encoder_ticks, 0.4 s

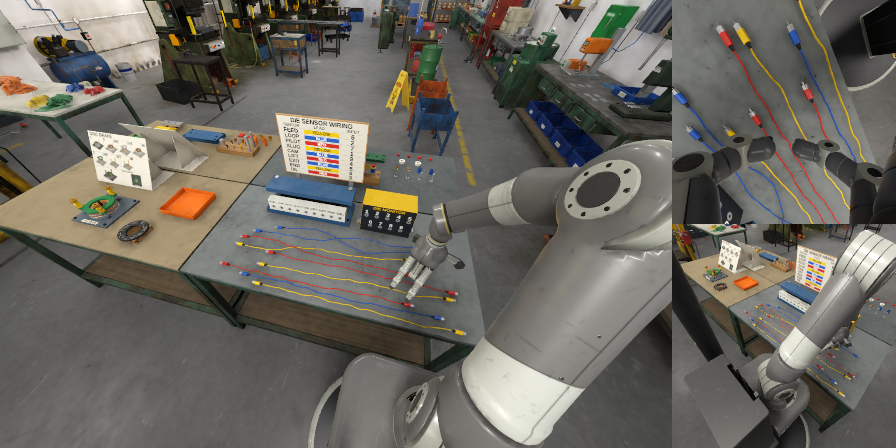R joints 23 25 27 122 -30 43 -144, 503 8 173, 0 0 -100, -87 49 0, 17, tips 0 -21 158, 30 125 157, 0 19 160, -30 125 157. Torso joints 841. Base. Camera 14 179 889, 64 19 -74, 29 -96 0
2312,2335,2361,3439,1708,2532,404,17,0,-21,158,30,125,157,0,19,160,-30,125,157,841,0,0,2048

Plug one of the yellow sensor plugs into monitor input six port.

2276,2429,2340,3327,1664,2564,393,18,0,-21,158,30,125,157,0,20,160,-30,125,157,841,0,0,2048
